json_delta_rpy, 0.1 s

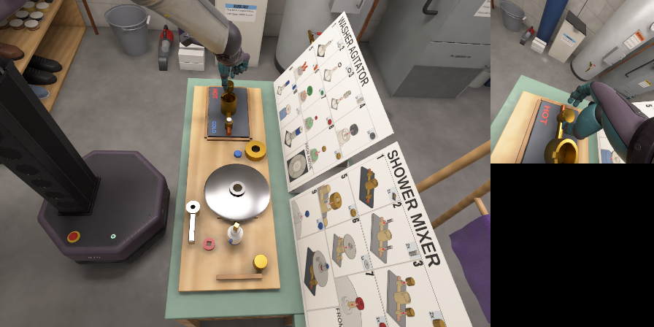R 532 98 80, 0 -1 -100, 26 96 -1, 40, tips 15 20 124, 24 74 125, 7 74 125, -10 40 66, -21 39 59. Base. Camera 506 -571 668, 10 53 -84, 100 -4 9

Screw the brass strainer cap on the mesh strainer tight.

{"arm": {"position": {"x": 0.2, "y": -0.4, "z": -0.4}, "rotation": {"roll": 0.1, "pitch": -0.3, "yaw": 11.4}}}
